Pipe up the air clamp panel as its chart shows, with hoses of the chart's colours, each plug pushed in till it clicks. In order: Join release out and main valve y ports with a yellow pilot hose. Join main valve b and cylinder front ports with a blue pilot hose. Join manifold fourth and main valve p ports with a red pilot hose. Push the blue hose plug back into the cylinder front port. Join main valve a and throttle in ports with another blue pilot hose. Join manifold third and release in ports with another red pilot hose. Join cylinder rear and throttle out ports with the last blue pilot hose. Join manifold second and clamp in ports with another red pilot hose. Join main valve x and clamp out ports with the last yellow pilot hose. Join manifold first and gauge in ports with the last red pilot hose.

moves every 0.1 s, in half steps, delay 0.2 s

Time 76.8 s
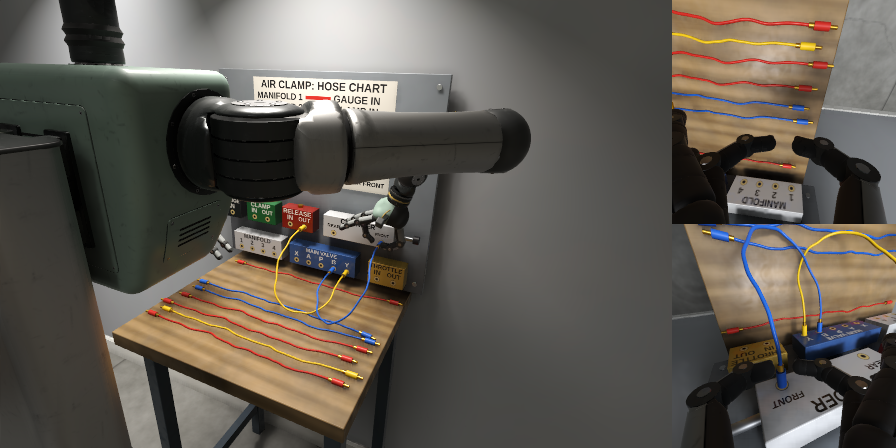C522 R534607478473594522415466539017t500482629i523602629m500516631r477602629e562522392 L411617486510599503409508542016t500517629i523398629m500484630r477399631e334521489

R453490405e513498430 L520520557504500498500
R456498401499500498500e511500429 L522522560505500497500
R470514399497500493500 L521520559505500496500e521506508
R490524408494498487500 L521518559505500496500
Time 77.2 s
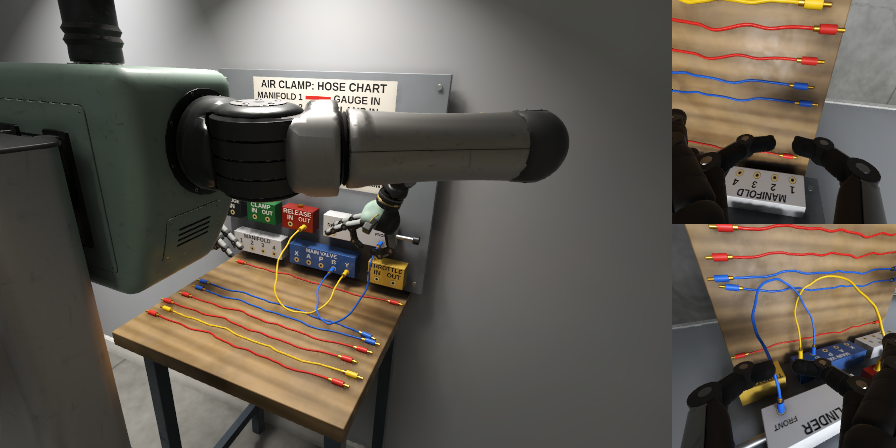C522 R524603459473594523415466539016t500482629i523602629m500516631r477603629e566521376 L415621498512599506410508542016t500517629i523398629m500484630r477399631e337522491

R519544447492498484500 L520520557
R543560488493500481500 L521522559504500498500
R553562533497502484500 L523520562505500496500
R553554561499502489500 L520520561505500496500
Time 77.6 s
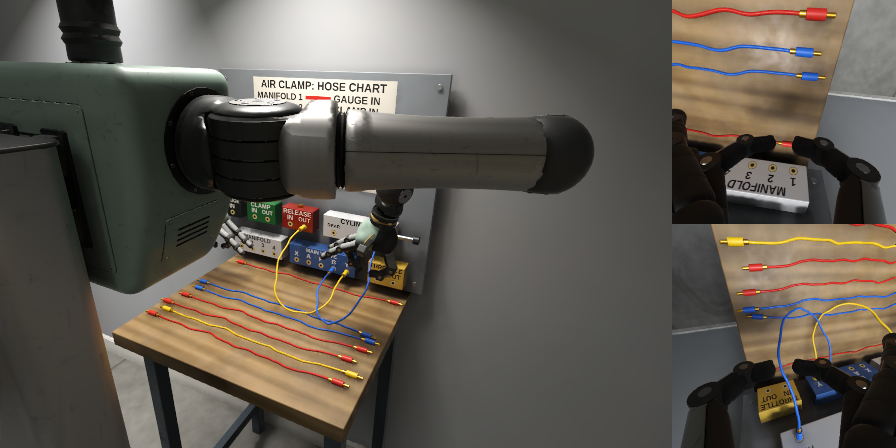C522 R525611443483597519411477540016t500482629i523602629m500516631r477603629e567522365 L420625510514599508410509542016t500517629i523398629m500484630r477399631e342524493

R552548573502500490500 L519522555
R551546575502500490500 L517524550504498498500
R548544574502502490500 L515524542
R548544573503502492500 L514526535504500498500e532512507
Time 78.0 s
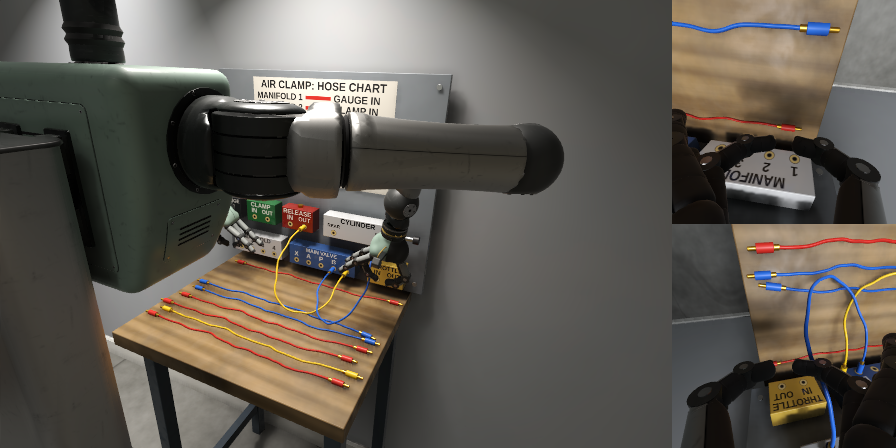C522 R537623457491598518410484541016t500482629i523602629m500516631r477603629e566526376 L425631524516598510410510542016t500517629i523398629m500484630r477399631e348527495

R541546567504500494500e478520566 L512530530e532512507
R535548561504500494500 L510530526
R528548551 L508530523
R523554544r500498503 L510532522
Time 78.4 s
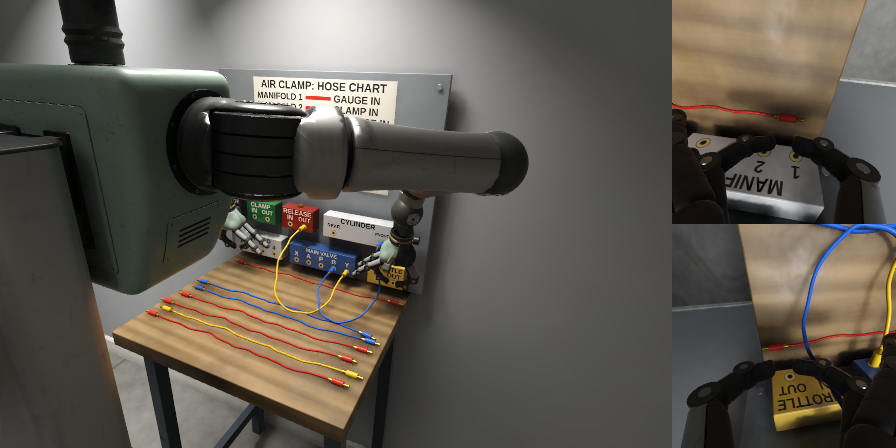C522 R547633472496598520409488540016t500482629i523602629m500516631r477604627e562530390 L428637531517598512410510542016t500517629i523398629m500484630r477399631e355530496

R515544537 L509524520
R510532526 L507514519r500499499
R511522519r500496504 L507508514r500502502
Rr500495505 Lr500502502
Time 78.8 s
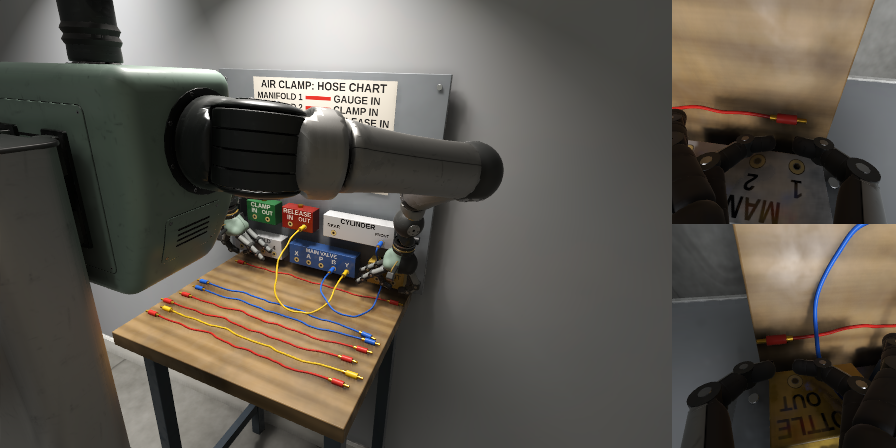C522 R551643479497598522408488539016t500482629i523602629m500516631r477608624e558535399 L430642534518598511411511544016t500517629i523398629m500484630r477396628e359534497

Rr500494506 Lr500502501
Rr500492508 Lr500502501
Rr500491509 L506502513
Rr500489510 Lr500503503
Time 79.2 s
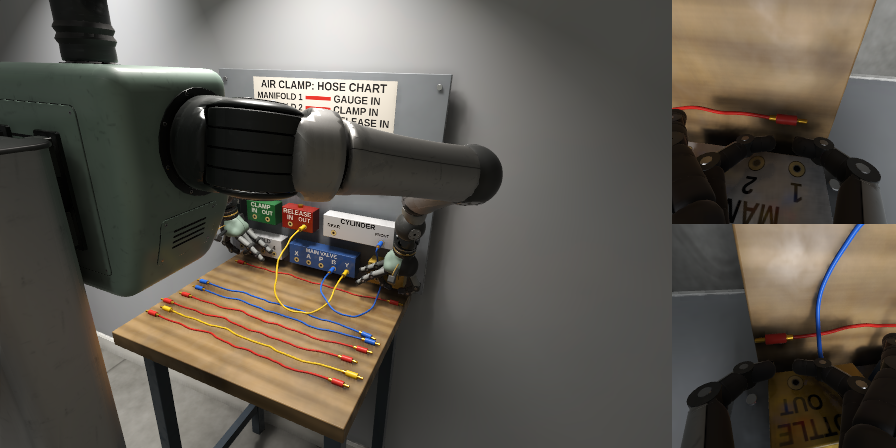C522 R551644480496597525408487536016t500482629i523602629m500516631r477609622e558537398 L430643535518598511411512545016t500517629i523398629m500484630r477396627e360535497

Rr500488511 Lr500504503
Rr500488512
R510514513486512498500r500488511 L507504514r500504502
R515526517481516498500 L511512519500488504500r500505503
R517538523479518499500r500487511 L515522526498486505500r500505503
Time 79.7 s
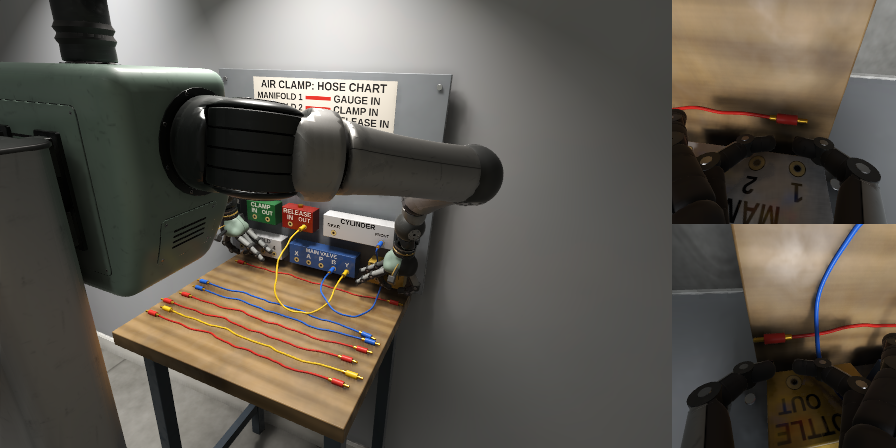C522 R551643480496597526408487536016t500482629i523602629m500516631r477606626e558537398 L430643535519598511412512546016t500517629i523398629m500484630r477396628e360535497

R519548526479520497500r500484513 L517530532499484507500r500505503
R520556528476520496500r500484514 L519536535r500506503
R520562528476520496500r500485513 L519540535r500506503
R521560526r500485513 L517534532r500506504
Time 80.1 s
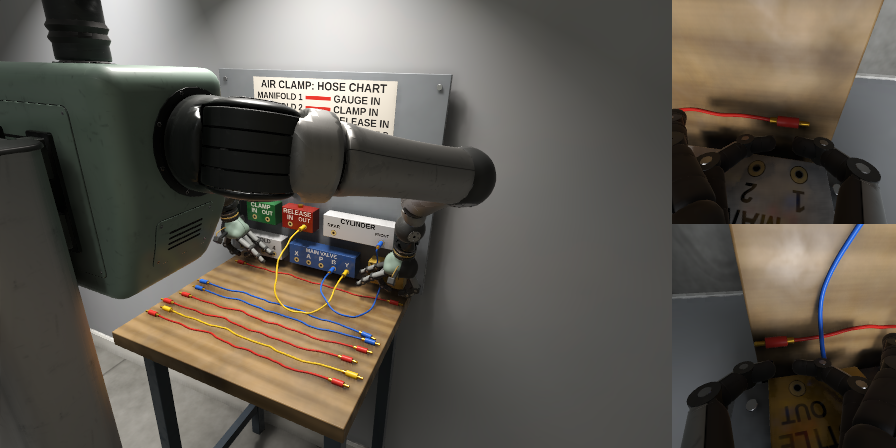C522 R551646480496597524408487538016t500482629i523602629m500516631r477607624e556539401 L430645535519597512412512545016t500517629i523398629m500484630r477395627e363537497

R517548516r500484513 L509522520r500507505
R510536502 L504512509r500508505
R502530490r500482515 L498506496r500505503
R496522482 L493502486r500502501
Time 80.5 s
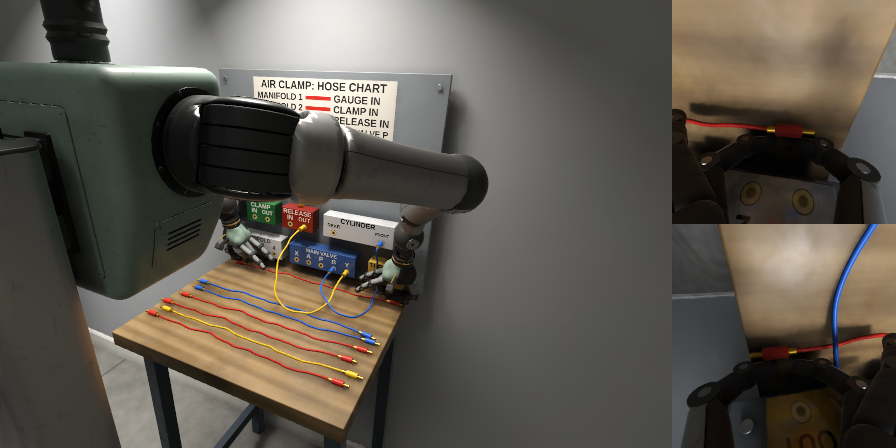C522 R551651480496597524408487537016t500482629i523602629m500516631r477607624e555542402 L431651535519597512412512547016t500517629i523398629m500484630r477398628e365540496

R489516472r500484513e490498520 L489502476496486506500
R486514465t500499502r500485511e493498514 L487502468t500501501r500499499
R480512458t500498503 L487500462r500499500
R475510452t500497504r500497502 L485500458t500502502r500498499
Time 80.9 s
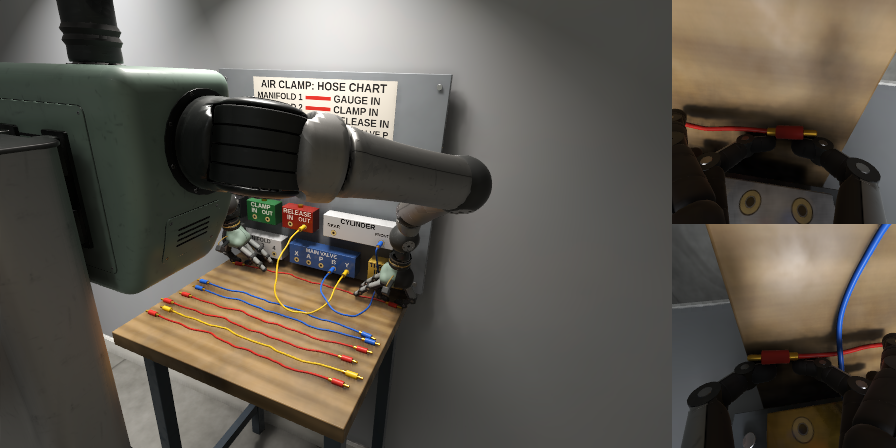C522 R549653478499598520410490543014t500484626i523602629m500516631r477596635e556541401 L431652533516598512409510541015t500517628i523398629m500484630r477403632e362540496

R474510450t500496505r500499501 L485500458r500498500e484494499
R476510454r500501499 L486500460t500502502
R480512457t500495505r500503498 L487500464t500502502r500499500
R478512457t500495505m500501501r500505497 L487502464t500502502r500498498
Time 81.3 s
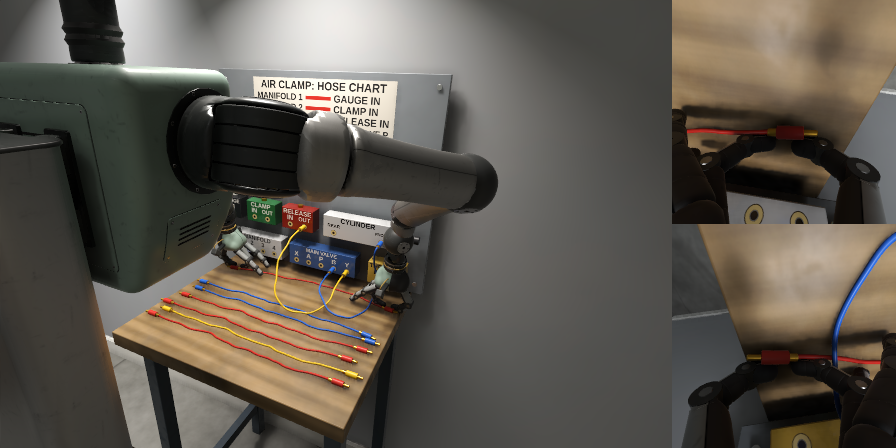C522 R546653471500599516412493546013t500485627i523602629m500515630r477588640e557541398 L428652525515598512408509539015t500517628i523398629m500484630r477401631e358539496

R477512456t500494505r500512492 L487502464t500502502
R477512456t500494506 L487502462
R477512456t500493506m500501501r500508493 L487502464
R479510459t500493506r500504497 L487500468t500502502
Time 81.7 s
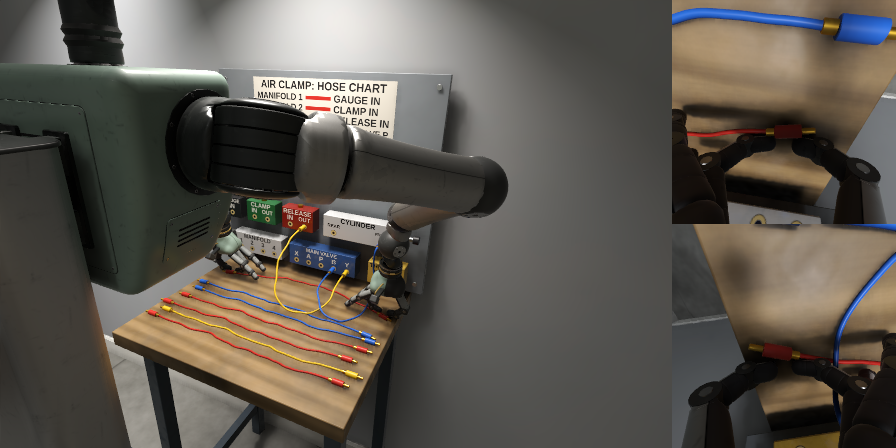C522 R542653464500599515412493547013t500484627i523602629m500516630r477595636e559541394 L426652519515598512408509539016t500517629i523398629m500484630r477399630e354539495

R485498469t500493506m500501501r500504496 L491488480
R493482481499504503500t500493506e506484493 L497472488499496498500
R494466487499518503500r500502498e506482493 L503458492497484499500t500500499
R489456490497534504500t500499500m500500499e506484493 L500454487496468500500t500499499
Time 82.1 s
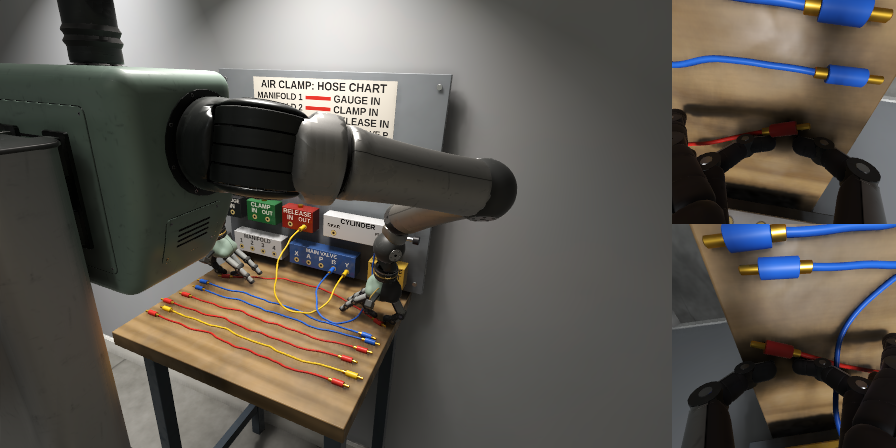C522 R538653458500599514412493547016t500482629i523602629m500516631r477601631e561540390 L424651513515598512408509539017t500518630i523398629m500484630r477398629e351539494

R486456489496552506500t500503497e503490496 L502456481494450501500
R484462490494566507500t500504496e501494502 L500462482493436499500t500499499
R488474493494572507500t500504497e497500508 L503476488491430500500
R494488496494570507500 L501490493491430500500
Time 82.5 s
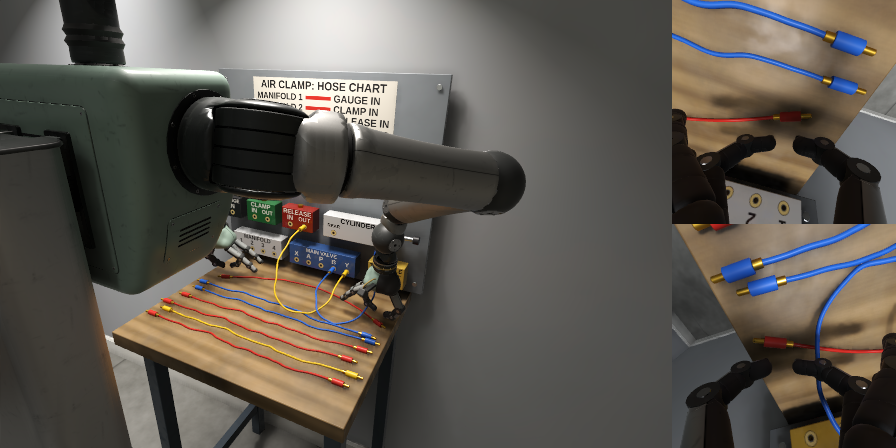C522 R537645456500599513426492566020t500479632i523602629m500516631r477603629e562537388 L424642511512599512402510517017t500518630i523398629m500484630r477398629e349535494

R497496499494570507500 L501498497491430500500
R499500498494572507500 L500500500491428500500
R500500500495570509500 L500500500491432500500e517508503
R500500500495570509500 L500500500493432499500
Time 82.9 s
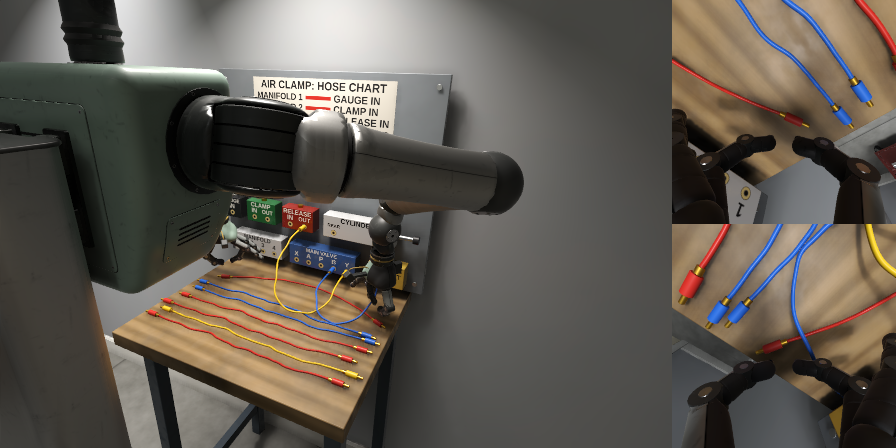C522 R535642456501600508470492595017t500482629i523602629m500516630r477603629e562538389 L424639509507599510407510465016t500518629i523398629m500484630r477398629e352536495

R500502500494568507500 L501502502493432499500
R500506500494562507500e493508514 L501506502493438499500
R499508503495548504500 L499506503494454501500
R502506504497534504500 L498506501496468500500
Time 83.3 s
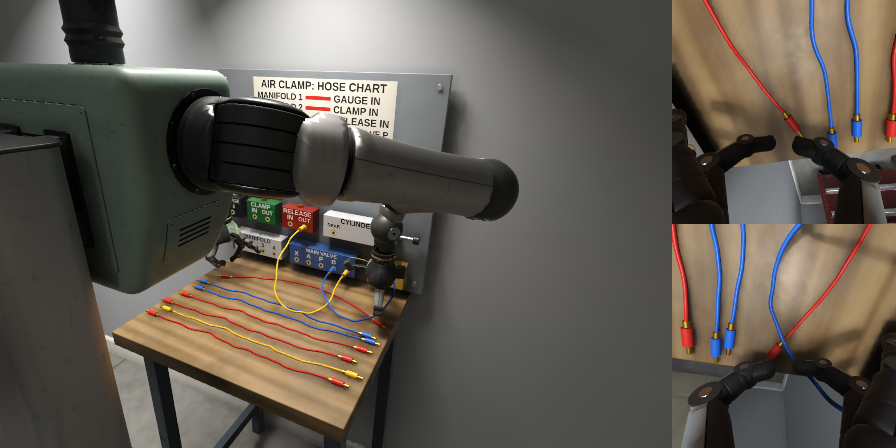C522 R535642456498600505522496597016t500482629i523602629m500516630r477603629e561541390 L425639509503600506437507423016t500518629i523398629m500484630r477398629e355539495

R500502500499518503500
L499500498500496500500
hold
hold
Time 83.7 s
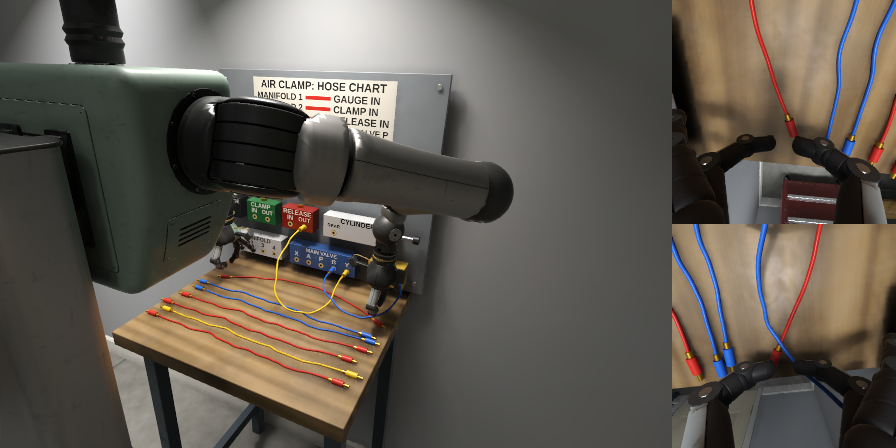C522 R535644457496600503548499588016t500482629i523602629m500516630r477603629e560542391 L425641510502600503459503409016t500518629i523398629m500484630r477398629e356541495

hold
R497504499501504497500 L499506498500496500500
R496510500501510497500 L501512497500490500500
R494518501500516496500 L505518496500482500500
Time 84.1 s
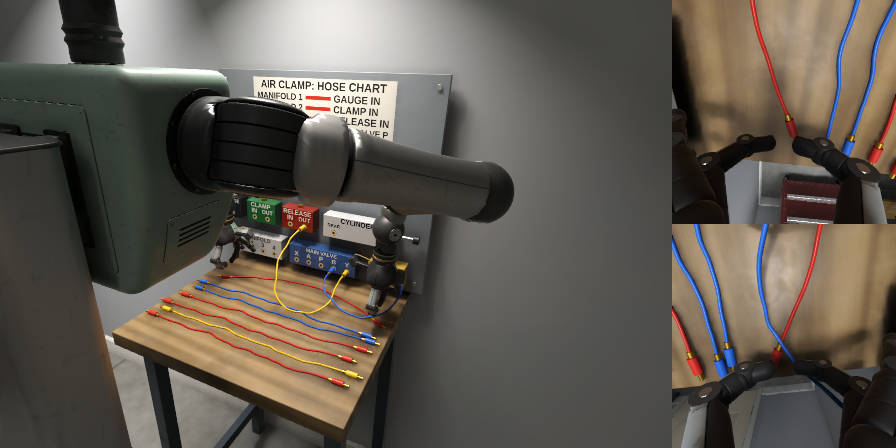C522 R535644456496600503548499588016t500482629i523602629m500516630r477603629e560542391 L425640510502600503459503409016t500518629i523398629m500484630r477398629e356541495

R492522502502520495500 L506524495500478500500
R490524502502520495500 L506528495498476501500e522514501
R492522502502520495500 L505526496498476501500
R494518501502514495500 L505522497500482500500
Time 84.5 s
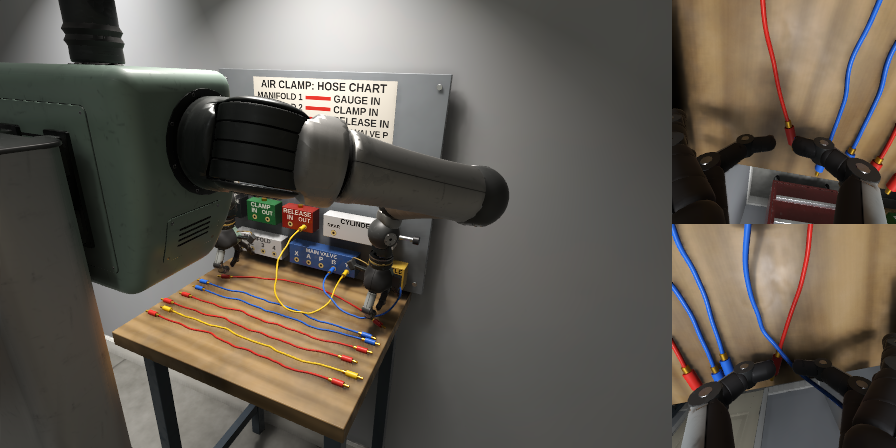C522 R535647457500600504557497582016t500482629i523602629m500516630r477603629e559544392 L426645510501600503470503405016t500518629i523398629m500484630r477398629e358544494

R496514500501508497500 L503520496500488500500
R497514499 L499516498
R499512498500502500500 L499512498
R499506498 L499506498
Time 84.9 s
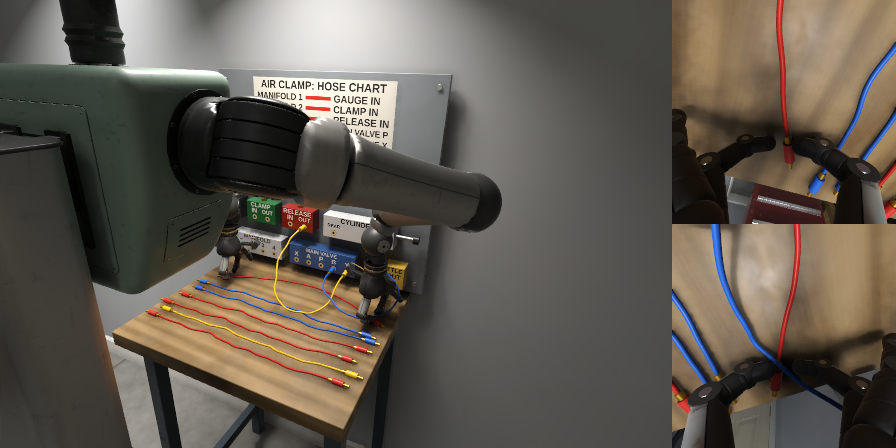C522 R533652458504600504565494576016t500482629i523602629m500516630r477603629e557547394 L427650509500600502484502401016t500518629i523398629m500484630r477398629e361547494

R499502498
hold
hold
hold
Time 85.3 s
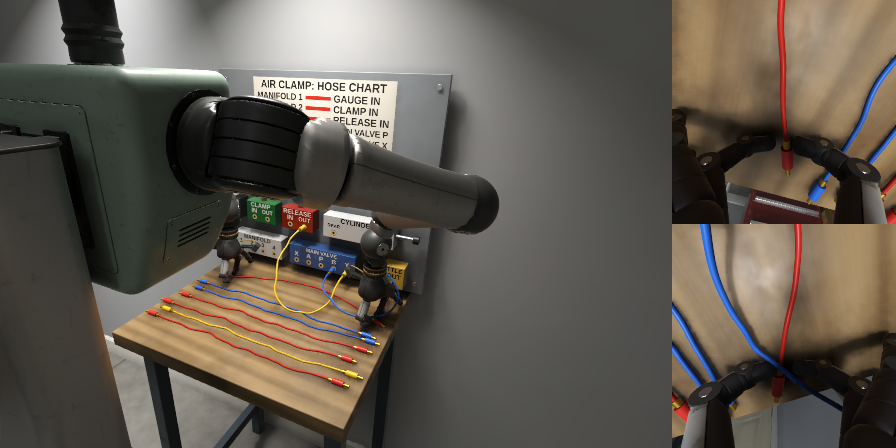C522 R533653457504600504566494575016t500483628i523602629m500516630r477603629e557548394 L427652509500600502484502401016t500518629i523398629m500484630r477398629e361548494

R503502496t500502500m500497500 L499500498t500497500m500503500
R505502496t500503500m500495500 Lt500496500m500504500
R505500496t500503501 L499502498t500496500m500504500
R503500496t500503501m500495500 Lt500496500m500505500
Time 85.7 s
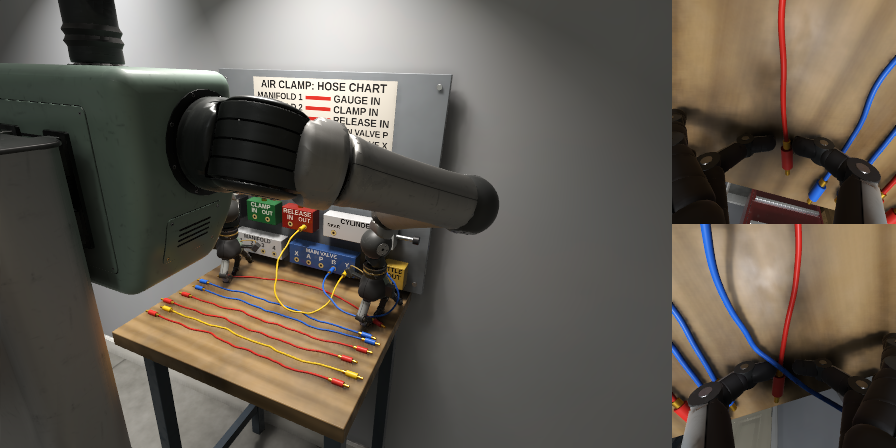C522 R533653457504600504566494575015t500483628i523602629m500516630r477603629e557548394 L427652509500600502484502401015t500517629i523398629m500485630r477398629e361548494

Rt500503501m500495500 Lm500504500
Rt500498501m500495500 Lt500497500m500505500
Rm500495500 Lt500501500m500501500
Rt500503498i500499501m500493496r500499501 Lt500494496i500501502m500512492r500501501
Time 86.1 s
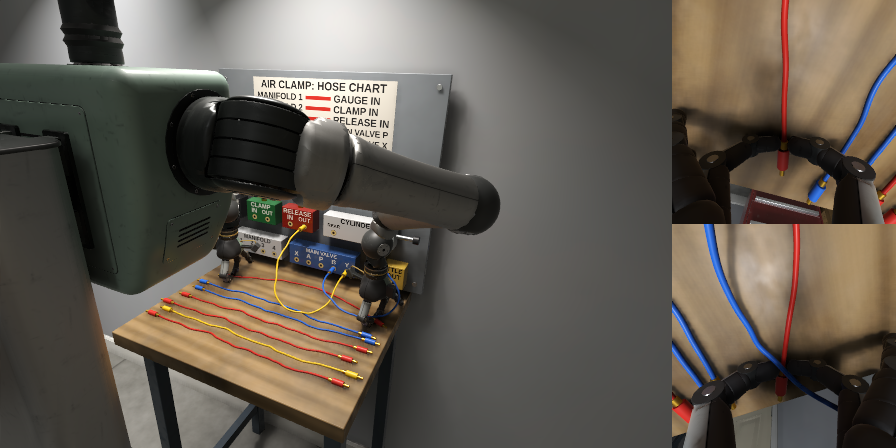C522 R534653457504600504566494575006t500486628i523602629m500511631r477603629e557548394 L427652509500600502484502401006t500513628i523398629m500489630r477398629e361548494

Rt500512493i500498502m500482486r500495504 Lt500486490i500503503m500523482r500503503
Rt500520487i500495504m500473476r500494505 L499500498t500480486i500506505m500530474r500505505
Rt500521486i500494505m500471474r500494505 Li500506505m500528476r500506505
R498496496i500494505r500494505 L498496496t500481487i500506505m500528476r500506505
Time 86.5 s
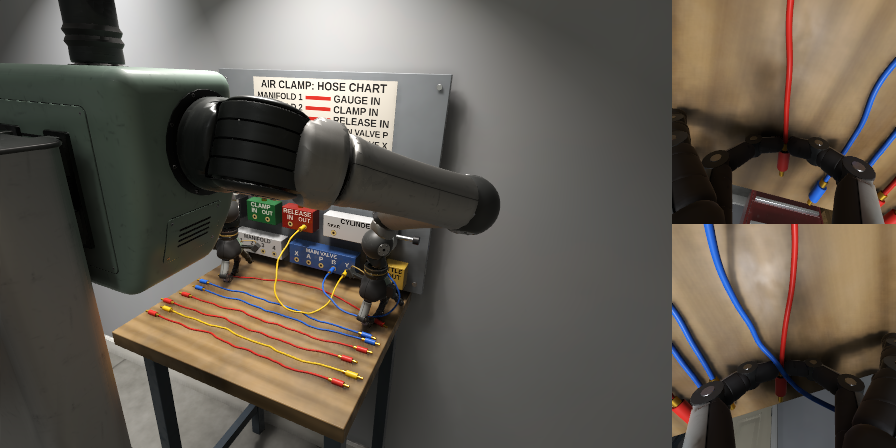C522 R534653457504600504566494575002t500487628i523602630m500507630r477602630e557548394 L427652509500600502484502401001t500512627i523399630m500493629r477399630e361548494

R497484493i500494505r500494505 L496482491i500506505r500506505
R493470486i500493505r500493505 L491466482i500506505m500529476r500506505
R486454471500498500500i500493504r500493504 L484450466500502500500t500481486i500507505r500507505
R479444455500496500500i500493504r500493504e518470472 L474444446500506500500i500507504
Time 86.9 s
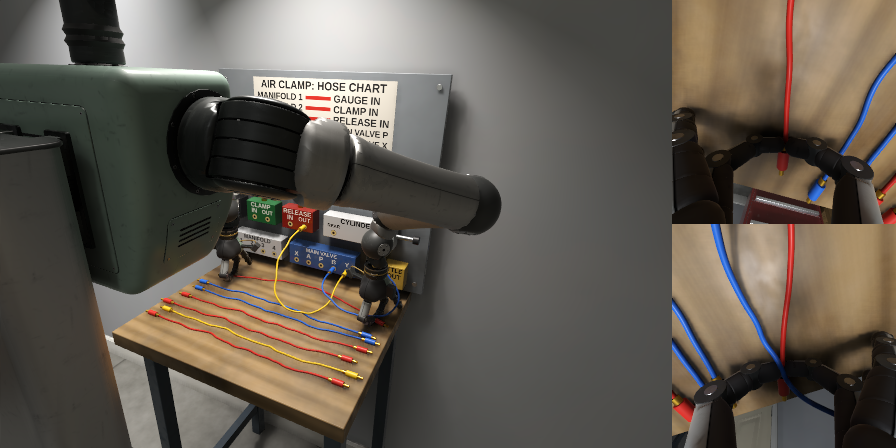C522 R534652456504600504566494575000t500489627i523595635m500507629r477595636e558548393 L427651509500600502484502401000t500510627i523404635m500493629r477404635e360547494

R469454435499488498500i500493504r500493504e519474465 L466454423501518502500
R460468419499478498500i500493504r500493504e516484459 L461470408504532503500t500481486i500505503m500530474r500503502e467482496
R456480410498472496500i500494503r500493504e514492454 L458480401504538503500i500507504r500504502e474476501
R456482410500470496500t500519487i500494503e511494457 L458480402501540502500e483472501
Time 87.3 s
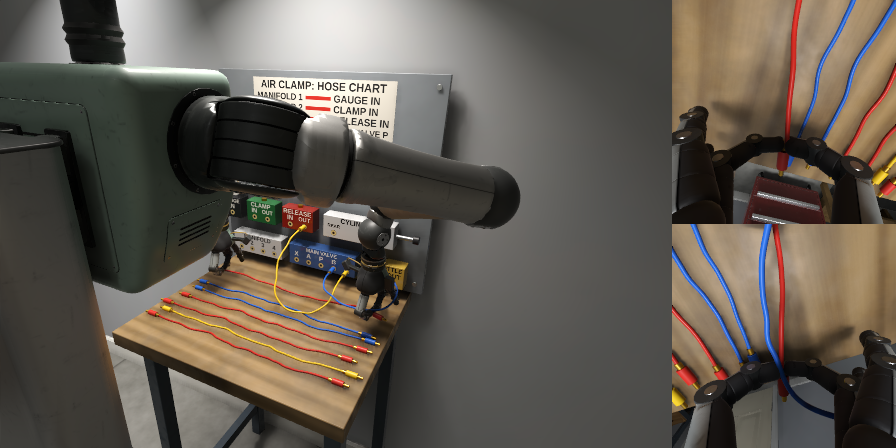C522 R530642448504600505562494578000t500489627i523587640m500507629r477586641e561542386 L422641498500600503478503402000t500510627i523413640m500493629r477411640e353543494

R456486406498468496500e509496458 L465472406503542501500e494466505
R457484408499468498500e507496459 L475458419505544497500r500503502e498462505
R456476412498466496500i500498501m500469473e506490475 L501436455507546492500r500504502e499442507
R457466418496462497500e505474496 L525416493507548488500e489430501
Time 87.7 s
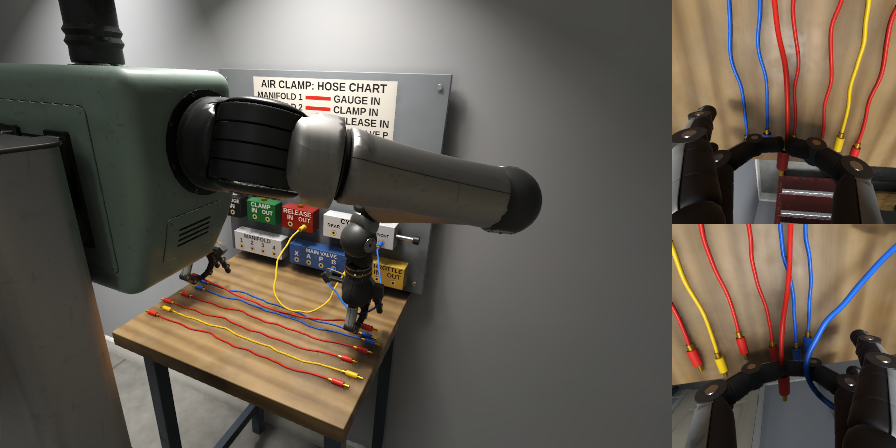C522 R520638430506600506542492590000t500490627i523580644m500507629r477583643e564541377 L413636477501600506450505414000t500510627i523419644m500493629r477415642e348537494

R463448449496460497500r500493504e505450524 L541410516509550487500
R473430484498460496500e501428548 L547422520511550486500
R485414538505460496500t500517487r500496502e492408563 L549450530511552486500i500501500r500502501
R485422562503458496500e482400570 L553484546509552487500e480512494
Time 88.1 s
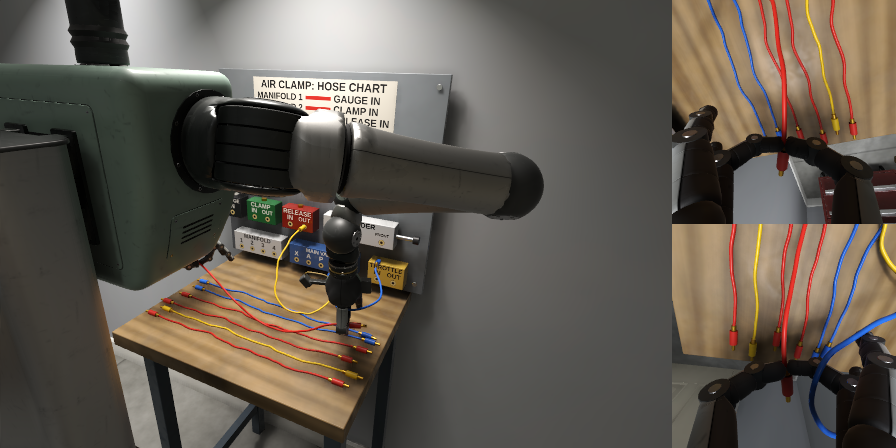C522 R511630420507600504514495599000t500492627i523581643m500510631r477583643e565535380 L417620475512599510423515438000t500510627i523419644m500493629r477419644e345524494

R481436576500456496500e472406571 L552518557508552489500
R475450574499452494500e463414571 L550540558509554491500i500502501
R471464565499450494500t500518486m500467470r500498500e462432564 L551544551509554491500
R468476555499450494500e464458559 L550548545512554492500
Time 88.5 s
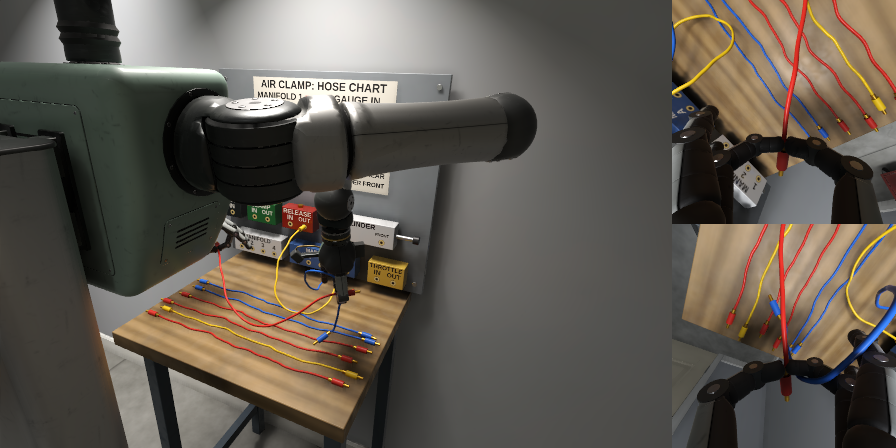C522 R508614429508599509481492598000t500492627i523578645m500509631r477579645e561515393 L429616482525596511407527473000t500510627i523420644m500493629r477421645e342524493

R467484551500450496500e464480555 L552552544512554492500
R466492554500450496500 L550552545512552492500
R467496557500450496500 L546550551510546493500
R467498556499450494500 L540546552506534495500
